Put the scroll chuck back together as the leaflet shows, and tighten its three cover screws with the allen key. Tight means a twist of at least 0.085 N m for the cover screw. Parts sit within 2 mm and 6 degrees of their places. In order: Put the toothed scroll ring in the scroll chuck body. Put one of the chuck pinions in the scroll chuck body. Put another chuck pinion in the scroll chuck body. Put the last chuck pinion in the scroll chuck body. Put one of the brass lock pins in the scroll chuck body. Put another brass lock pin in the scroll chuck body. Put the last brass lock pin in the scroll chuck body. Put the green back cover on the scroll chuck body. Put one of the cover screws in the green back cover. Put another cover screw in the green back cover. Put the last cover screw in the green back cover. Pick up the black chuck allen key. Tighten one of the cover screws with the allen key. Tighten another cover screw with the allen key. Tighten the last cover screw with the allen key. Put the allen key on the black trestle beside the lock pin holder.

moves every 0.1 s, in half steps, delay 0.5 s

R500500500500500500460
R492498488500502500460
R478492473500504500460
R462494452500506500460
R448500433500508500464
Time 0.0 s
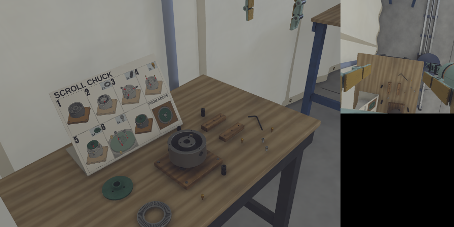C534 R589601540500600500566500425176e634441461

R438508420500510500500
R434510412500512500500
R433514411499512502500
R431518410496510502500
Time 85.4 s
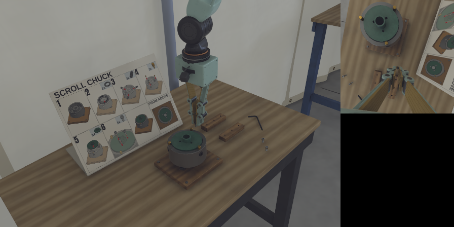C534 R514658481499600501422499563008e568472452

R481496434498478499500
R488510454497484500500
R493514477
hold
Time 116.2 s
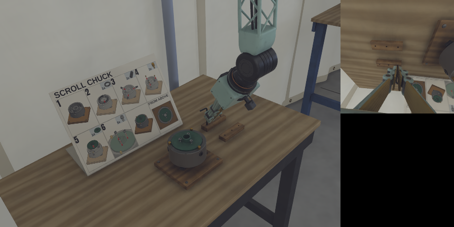C534 R528666490467582546419500442009e560479449

hold
R507482491
R515466481500498500500
R515456481498490496500
R505460494497480490504
R500466500495472483500
R499466502494468482500
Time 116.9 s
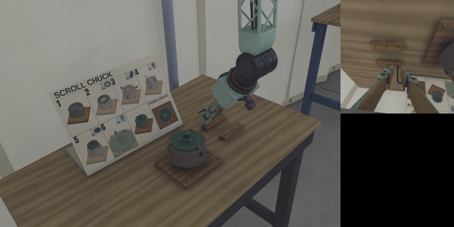C534 R528666490467582546419500442026e561477448

R495470503494466482500
R496472505494464482500
R496472502495464483500
R496472505494464485500
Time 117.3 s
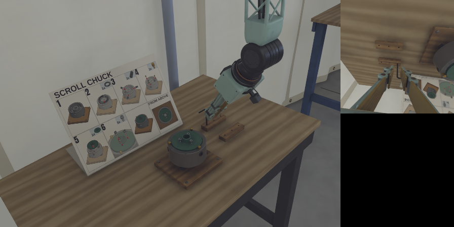C534 R530658487466584542425503434026e570468446

R495474503496464486500
R493474505497464485500
R492474504498464486500
R490476503498464486500
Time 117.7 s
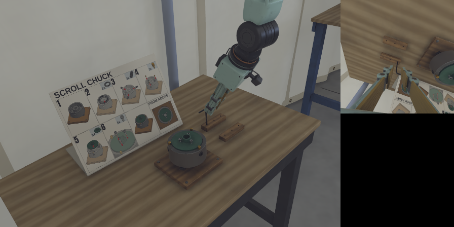C534 R529651487468589532444509418030e581460447

R489476504497464488500
R486476504498464486500
R485478506500464487500
R482484506500464487500
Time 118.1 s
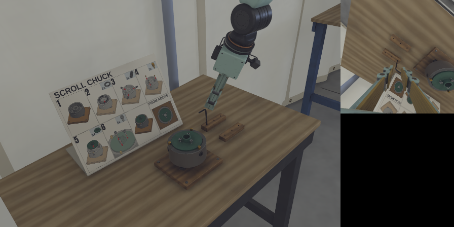C534 R528646488471593522468512406030e588456448

R481494505500464487500
R479502507498464486500
R482510506497464485500
R485514506497464485500
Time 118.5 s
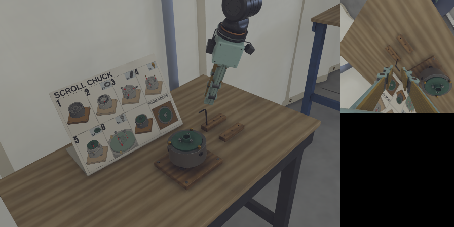C534 R526641489476596514495513401030e591454449

R490518503497466485500
R490520503497468485500
R493518502497470485500
R493518502497472488500
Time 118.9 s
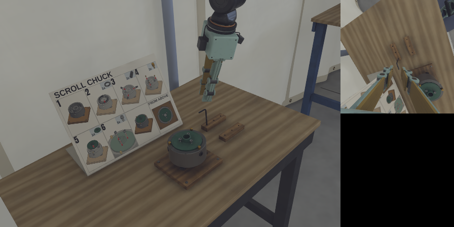C534 R523640490483598508522512403030e588457451

R497516500497480490500
R499518502498488493500
R499514502500494497500
hold
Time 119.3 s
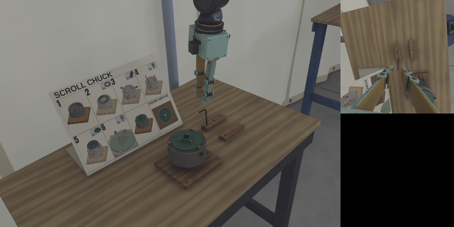C534 R520644491493600502547505412030e581463454

hold
hold
hold
hold
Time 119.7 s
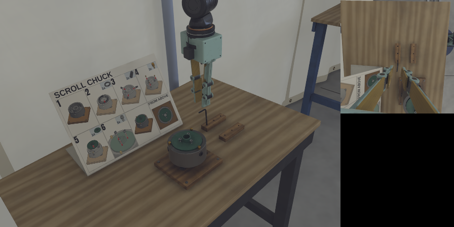C534 R520648491500600500558500419030e577466456

hold
R506510502502500497492
R511518506505498494500
R514528508508498493500
R514532508508500493500
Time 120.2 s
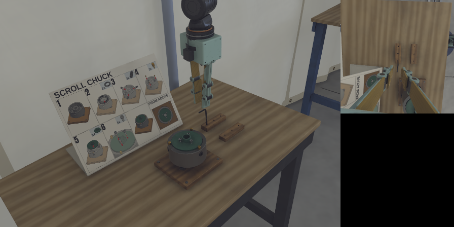C534 R520648491500600500558500419030e577466456

R511534506505500497500
R505532504
R503526502
R502520501503500500478
R500512500
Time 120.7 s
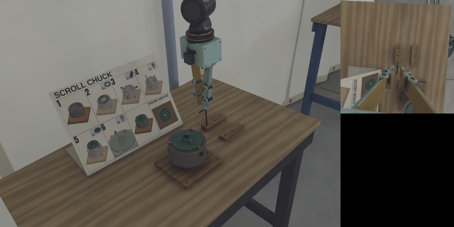C534 R522652492503600503559501419022e574469456

R500506500
R500502500
hold
hold
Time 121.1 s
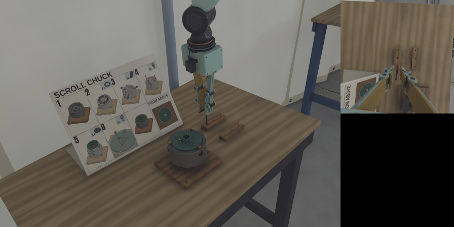C534 R523658493504600505559501419022e571473458

hold
hold
R498482499
R498462496500498500500
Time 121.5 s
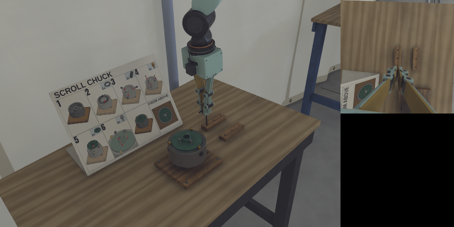C534 R523659493504600506559502419004e571473458

R496444486497488500500
R489442476497476500500
R483440464496470499500
R479440453496466499500
R477444446496464499500
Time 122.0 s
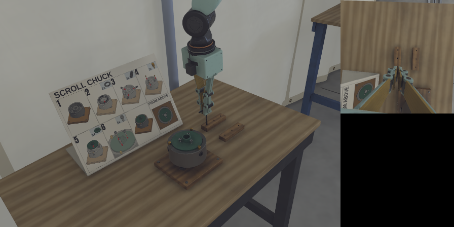C534 R523657493504600506559502419004e572471456

R476448440494464501500
R473452438494464501500
R473458435494464501500
R469464432494464501500
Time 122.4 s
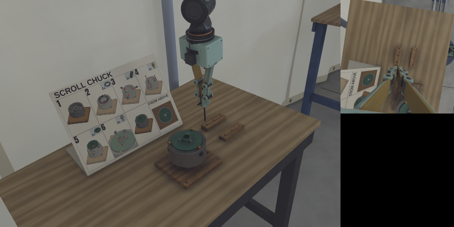C534 R521645487503600505572501431004e578463449

R469468430494464501500
R471474431494466501500
R471482436494468501500
R477498446494474501500
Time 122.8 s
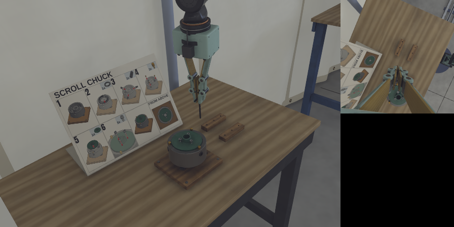C534 R515634475502600504588501452004e581457439

R483514461494474501500
R490516477496454502500
R496506492496432502500
R500498500497420500500
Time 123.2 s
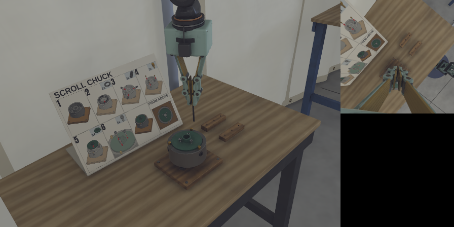C534 R509628461501600502597500476004e581454430

R500500503499418502500
R502502501500416500500
R500500500500416500500
R500498500500418500500
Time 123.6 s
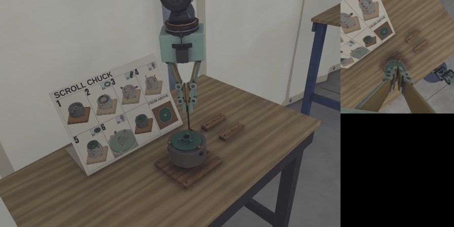C534 R506629453501600501600499504004e579456428

R500500500500428500500
R500500500500458500500
R500500500500486500500
R500500500
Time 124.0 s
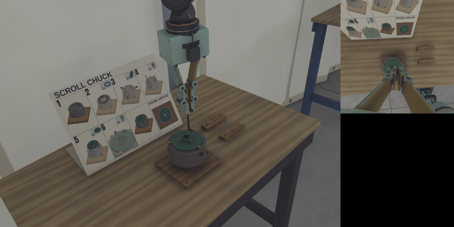C534 R506629454500600500580500560004e579456429

hold
R500500500500500500500
hold
hold
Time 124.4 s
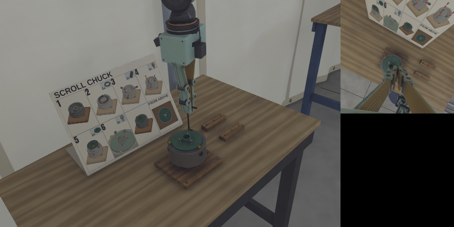C534 R506629454500600500549500587004e579456429

R497502490
R496504482
R497506485
R498506493500498500500
R498506499
R500506500
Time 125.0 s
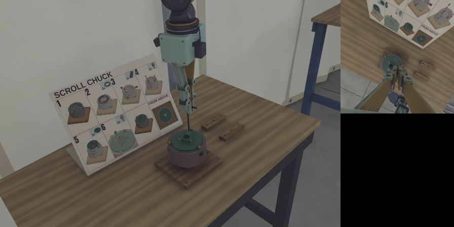C534 R506629453500600500549500587004e579456429

R500506500
R500508500
hold
hold
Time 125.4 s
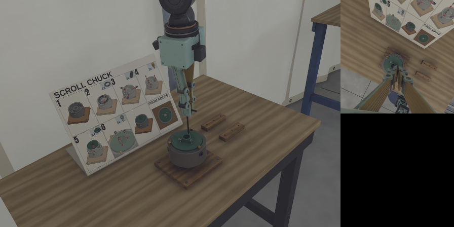C534 R505631451500600500549500587004e578456428

R498504499
hold
hold
R501500498
hold
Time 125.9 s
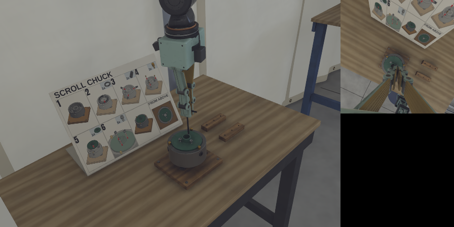C534 R505631451500600500549500587004e577456428

R503502500
R502502501
R500502503
R499502502
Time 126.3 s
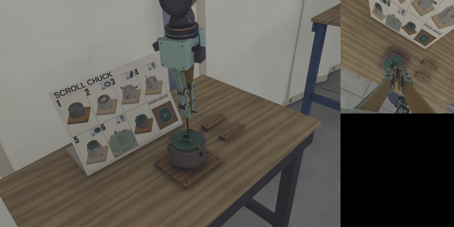C534 R505631451500600500549500587004e578456428

hold
hold
hold
R501500498
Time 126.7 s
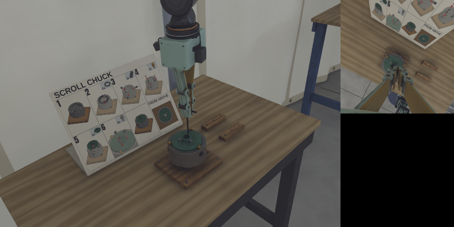C534 R505631451500600500549500587004e578456428

R500500500500506500500
R500500500500534500500
R500500500500564500500
R500500500500580500500
